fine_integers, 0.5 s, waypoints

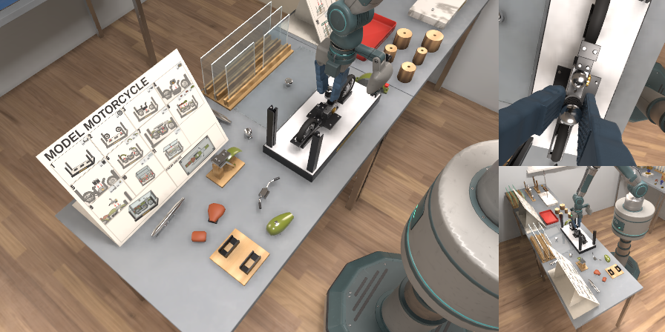R 502 -127 907, 0 0 -100, -100 0 0, 21. Base. Camera 192 595 1706, 36 -42 -83, -78 -62 -2
50163,-12745,90654,22195,-22201,-48,2076,0,0,0

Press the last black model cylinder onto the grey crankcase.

50136,-12599,87652,22197,-22203,-63,1072,-68,40,2
